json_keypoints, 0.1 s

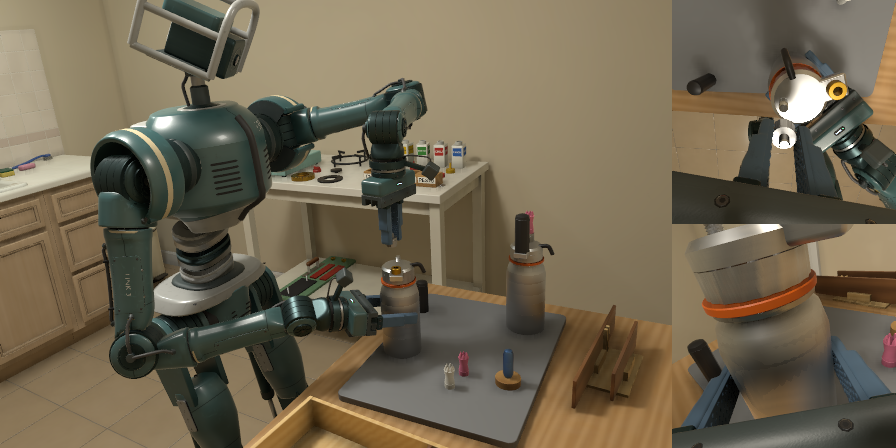R 450 34 104, 65 74 -16, 75 -66 0, 74. L 430 47 251, 0 -2 -100, -17 -99 2, 20. Base. Camera 909 -864 631, -52 79 -32, 85 53 -9
{"right": {"points": [371.9, -55.0, 122.9, 414.9, 65.0, 103.5, 485.6, 2.5, 103.7]}, "left": {"points": [430.2, 48.9, 370.7, 426.4, 27.3, 251.0, 433.0, 66.6, 250.4]}, "base": [0.0, 0.0, 0.000]}

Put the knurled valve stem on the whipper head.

{"right": {"points": [371.6, -54.6, 122.1, 417.9, 62.5, 102.7, 482.1, 5.8, 103.0]}, "left": {"points": [428.5, 51.4, 368.4, 426.7, 39.3, 248.6, 429.9, 59.4, 248.2]}, "base": [-0.1, 0.0, 0.000]}
